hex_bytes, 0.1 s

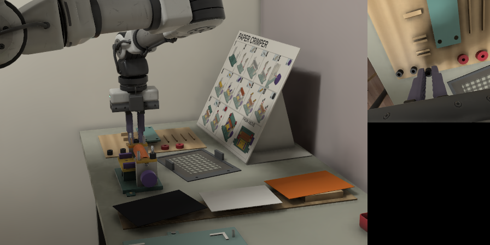R -128 429 1410, -1 100 0, 98 1 22, 13. Base. Camera 1191, -1 27 96, 100 3 0

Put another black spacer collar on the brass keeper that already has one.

7BE7F7703800800800E97800800800
